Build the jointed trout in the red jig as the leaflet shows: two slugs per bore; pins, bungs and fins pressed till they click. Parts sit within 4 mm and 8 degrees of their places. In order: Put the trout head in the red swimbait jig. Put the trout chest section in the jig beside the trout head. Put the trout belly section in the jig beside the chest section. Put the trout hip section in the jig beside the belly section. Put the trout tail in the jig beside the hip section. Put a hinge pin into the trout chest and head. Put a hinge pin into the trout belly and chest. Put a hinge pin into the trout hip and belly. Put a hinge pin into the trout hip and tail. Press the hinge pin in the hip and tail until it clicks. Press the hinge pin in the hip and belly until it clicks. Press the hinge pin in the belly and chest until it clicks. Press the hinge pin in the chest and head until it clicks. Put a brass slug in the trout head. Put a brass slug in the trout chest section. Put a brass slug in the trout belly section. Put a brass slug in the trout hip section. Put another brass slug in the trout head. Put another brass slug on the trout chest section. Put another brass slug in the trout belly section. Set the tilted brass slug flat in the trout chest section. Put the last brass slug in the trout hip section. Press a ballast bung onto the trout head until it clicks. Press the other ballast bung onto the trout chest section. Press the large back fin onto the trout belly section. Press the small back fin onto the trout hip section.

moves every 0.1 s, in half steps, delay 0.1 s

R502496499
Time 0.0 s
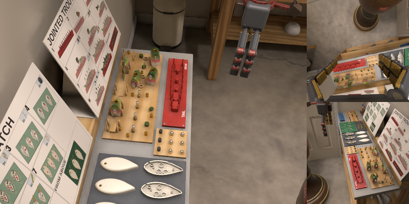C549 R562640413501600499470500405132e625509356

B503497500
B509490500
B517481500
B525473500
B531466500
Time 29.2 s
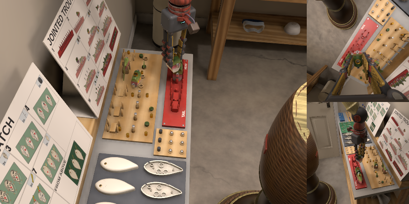C549 R522674452500600499410500455032e580527411

R519518493500564500500
R517522494500558500500
R513524495500546500500
R509522495500528500500
R505514496501514502500
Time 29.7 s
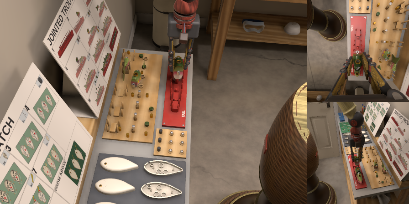C549 R526681450500600499400500508032e579529412

R503506497501506502500
R502500499500502500500
R502498499
hold
hold
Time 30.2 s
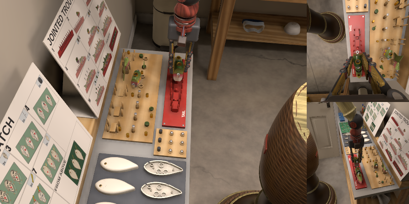C549 R526683450500600499401500511032e579530412

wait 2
R502508499
R502520499500502500500
R502534499
R501540502501502502500
R503540501
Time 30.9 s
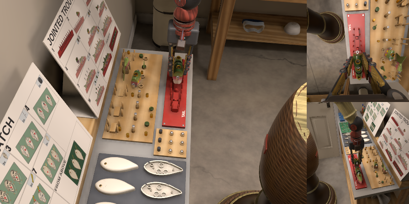C549 R526687450500600499401500512032e576533414

R503530501
R502518499
R501506497
R501500497
hold
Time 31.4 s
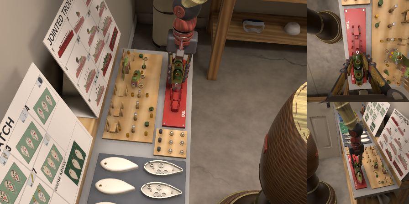C549 R526695451500600500401500513032e573538417

hold
R502496499500500500510
hold
hold
hold
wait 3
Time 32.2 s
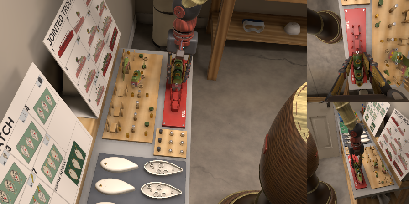C549 R526695451500600500401500513040e573538417

hold
R501496497
R501484497
R499468498
R485452501500502500500
R468446505500506500500
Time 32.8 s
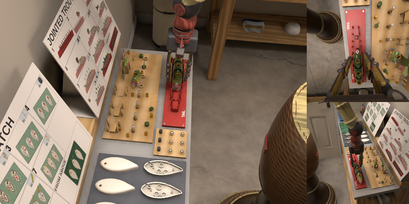C549 R526691451500600500401500513042e575534415

R441456508500510500500
R419476510499514498500
R403496513499516498500
R399510515500516500500
R411516512501514502500
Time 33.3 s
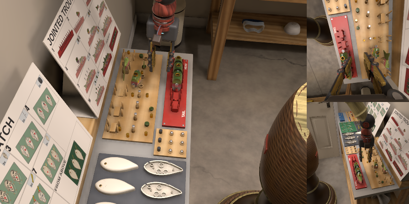C549 R505685454501600500403501524042e565540416

R427516509501512502500
R453516506501508502500
R473514503501506502500
R492510501
R500504500
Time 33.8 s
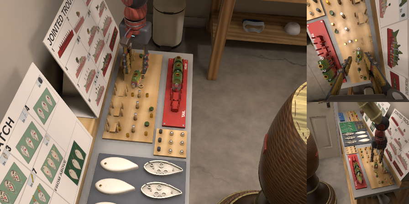C549 R490690456501600500406502533042e557549417

R502500499
hold
hold
R502504499
R502512499501498502500
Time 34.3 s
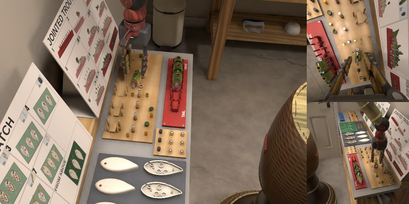C549 R490691456501600500405501533042e556549418

R502520499
R502526499
R502524499
R502518499
R502508499
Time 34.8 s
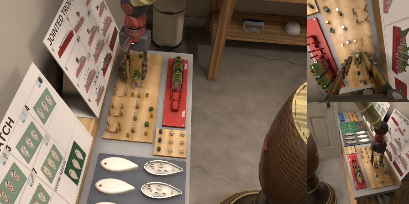C549 R490698457500600500405500532042e554553419

hold
R501498497
Re490504508
R502498499
hold
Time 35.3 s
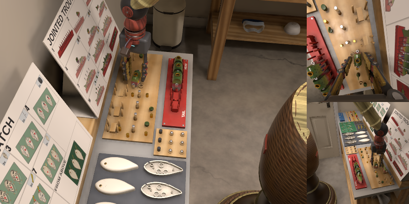C549 R490699456500600500405500532042e554553419

hold
hold
R503496497498500501474
hold
R502496499
hold
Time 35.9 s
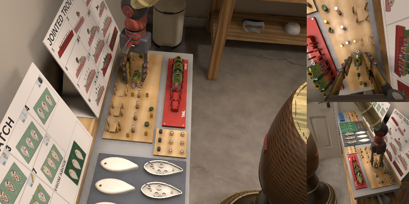C549 R490699456500600499405500532040e554553419

hold
hold
hold
hold
R502494499
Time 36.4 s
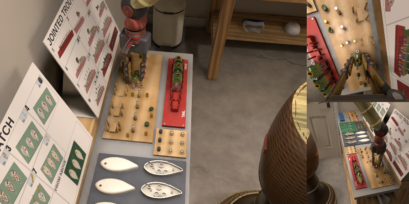C549 R490699456500600499405500532027e554553419

R502486499
R506478498
R511472494503498501500
R523464488502496499500
R543454476500494500500
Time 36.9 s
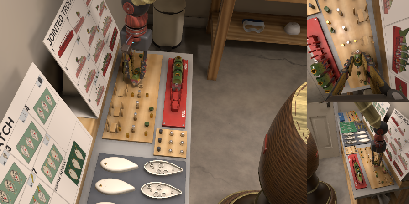C549 R492694456499600500405499531027e557548417

R563448467500490500500
R577448460499486498500
R586454457499486498500
R590464453499486498500
R583480458499486498500
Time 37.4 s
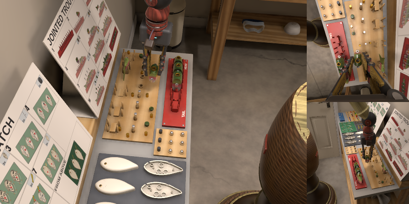C549 R508683447499600501402499522027e569534411

R572500464499488496500
R552514473499490496500
R530518483
R516514492
R509508497
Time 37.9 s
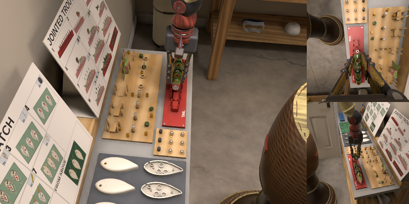C549 R524684438500600500401500512027e577529407

hold
R502498499
hold
hold
R502496499
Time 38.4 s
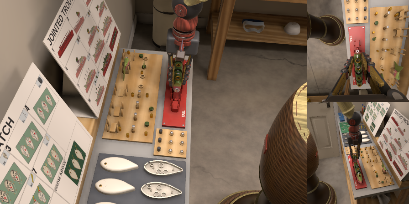C549 R525685438500600500401500512027e577529407

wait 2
R502506499498498501500
R503518501
R503530501
R503534501499498503500
R503530501
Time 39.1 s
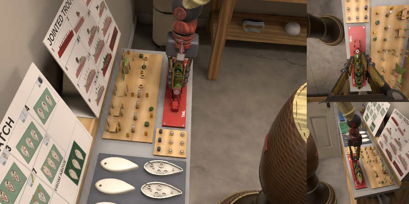C549 R525690438500600499401500511027e573533410

R503522501
R503514501
R502506499
R502500499
hold
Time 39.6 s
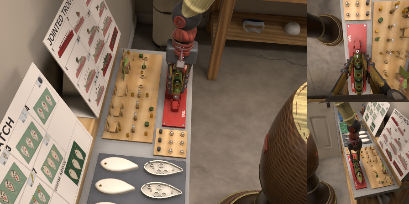C549 R525695439499600499401499510027e572536411

hold
R502498499500500500510
hold
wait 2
R502496499
hold
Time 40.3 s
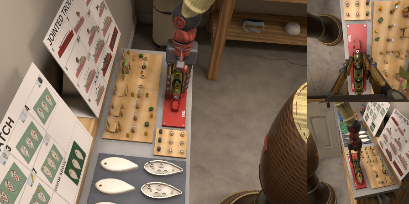C549 R525696439499600499401499510037e571536411

R502488499500498500500
R498474501500494500500
R493460505500482500500
R486448509500466500500
R475448513500450500500
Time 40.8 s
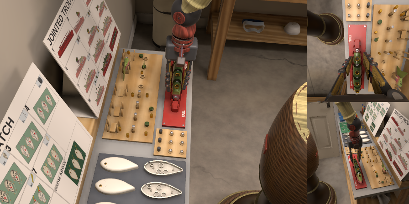C549 R524690439499600499400499500037e574532409

R466458516502434499500
R464472517502426499500
R462480520500424500500
R464486519500424500500
R464490519501426502500
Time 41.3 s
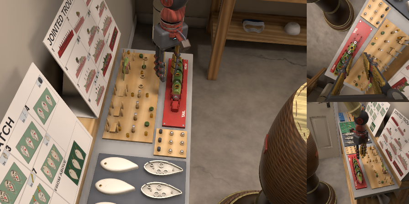C549 R514681444500600498420499440037e572532410

R464494519501426502500
R464496519503424501500
R464500517503424501500
R464502517500424500500
R464502517500424500500
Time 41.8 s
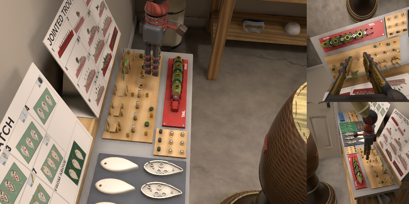C549 R504681450501600499480499402037e566537413

R464502519501424502500
R464502519501424502500
R464500519503426501500
R464502517503426501500
R464502517501424502500
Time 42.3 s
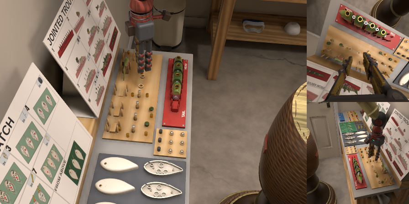C549 R493682455501600499549499413037e560543416

R464502519501424502500
R464502519501424502500
R467504516500428500500
R469508515501436502500
R475510513503448501500
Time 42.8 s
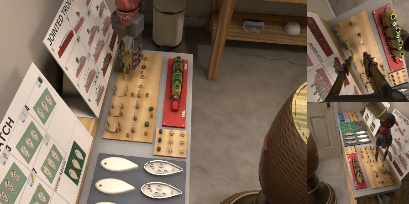C549 R484684460501600499592498460037e555549418

R484512508503464501500
R492510503501480502500
R498506501501492502500
R502502499
hold
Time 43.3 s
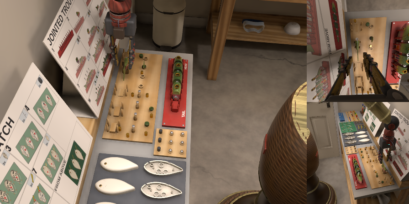C549 R479688462501600500599499489037e552554420

hold
hold
R502496499500500500484
hold
hold
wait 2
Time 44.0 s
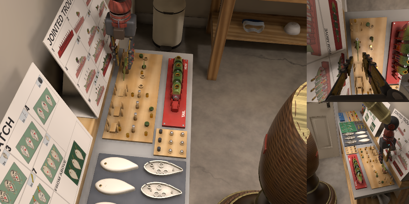C549 R479688462501600500599499489029e552554420

hold
R503502497
R504510499
R502518499
R502526499
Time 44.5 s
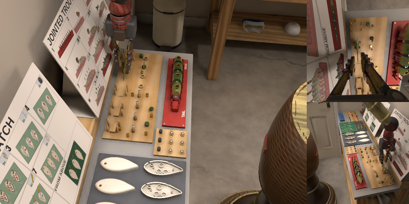C549 R480691462501600500599499489021e551556420

R501530497
R502524499500500500500
R502514499
R502506499
hold
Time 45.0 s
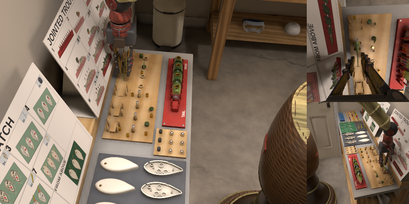C549 R479697462501600500599499489021e549560421

R502498499
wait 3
R501496497500500500479
hold
hold
R504496499
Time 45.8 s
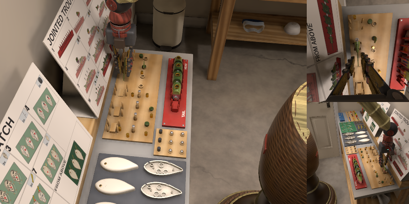C549 R479697462501600500599499489021e549560421

hold
hold
hold
hold
hold
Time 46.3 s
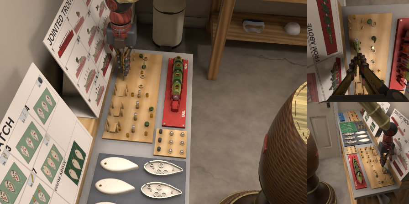C549 R480697462501600500599499489002e549560421

hold
R501488497
R503476497
R511460490
R525448474
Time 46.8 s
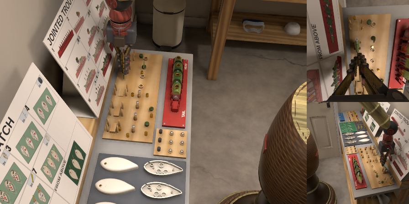C549 R480693462501600500599499489002e551556420

R543448455
R560458436
R571470424
R573478419
R575484418
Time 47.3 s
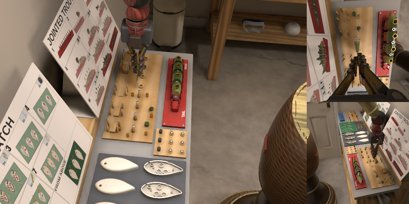C549 R496683444500600500599500489002e562539410

R577488418
R577490418
R578496419
R571508426
R560518436
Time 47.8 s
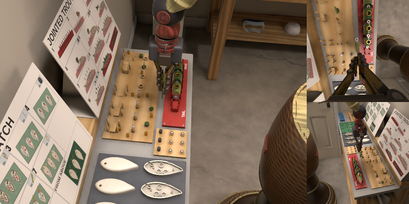C549 R516682422501600501599500489002e574529398

R543522455
R527522474
R513518489
R508510497
R504502501
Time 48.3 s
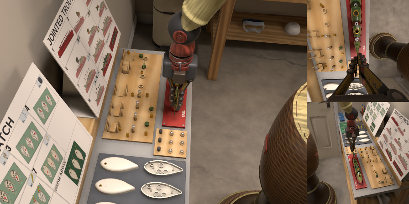C549 R522688415501600500599499489002e574529396

hold
hold
hold
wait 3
R503498501
hold
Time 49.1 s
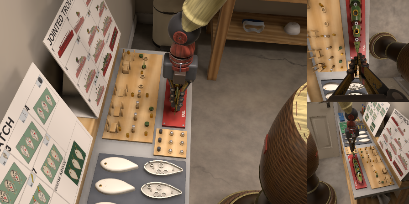C549 R522688415501600500599499489002e573530396

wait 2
R503504501
R501514504498500501500
R501524504
R503526503
R504524501
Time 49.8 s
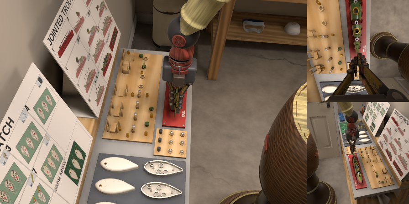C549 R522694416502600499599498489002e570533398

R503516501
R503508501
R503502501
R503500501
hold
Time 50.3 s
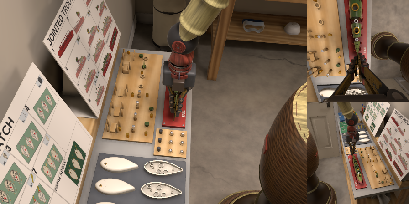C549 R522696416501600499599499489002e569535398

hold
R503498501498500501511
hold
hold
hold
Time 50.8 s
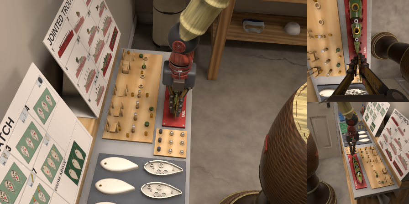C549 R522696416501600499599499489006e569535398

hold
hold
R502490499
R502478499
R496464499
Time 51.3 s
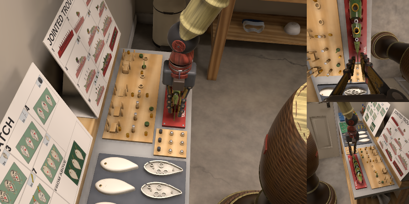C549 R522695416501600499599499489017e570534398

R482452502
R458456502
R437472501
R420494501
R408512503502500499500
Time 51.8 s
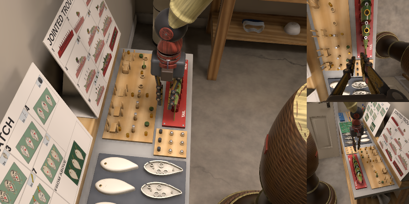C549 R509687416501600499599499489017e567533396

R414522503
R430524499
R453522500
R475518500
R490512501
